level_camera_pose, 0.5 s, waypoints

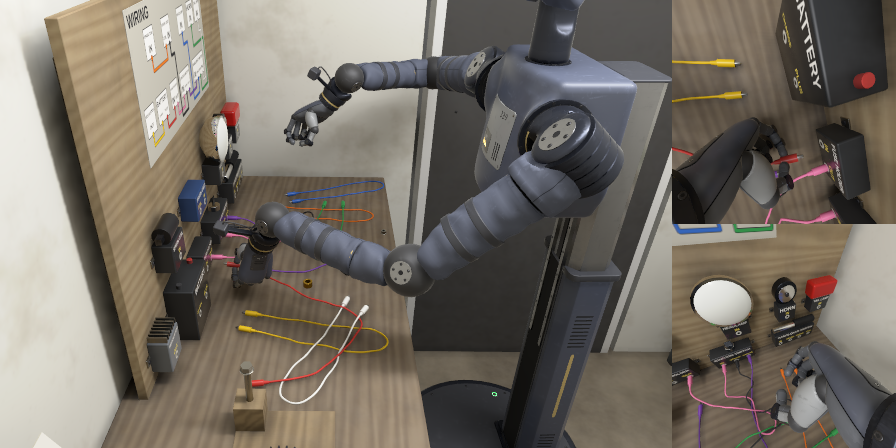R -96 547 1321, -25 84 -47, -71 17 68, 10, tips 18 29 107, 18 65 108, 6 43 75, -10 40 66, -21 39 60. L -227 732 1044, -47 47 75, 0 -85 53, 1, tips 16 -35 107, 21 -55 108, 6 -45 62, -10 -43 56, -22 -42 51. Base. Camera 781, 1 51 86, 100 -1 0
R476637580475584453429517568010t500500500i500500500m500500500r500500500l500500500 L443683511453547575500415553001t500500500i500500500m500500500r500500500l500500500 B500500500

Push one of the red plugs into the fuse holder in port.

R476637580475584453429517568011m500500499 L441685511453547575500415553000t503493496i499505496
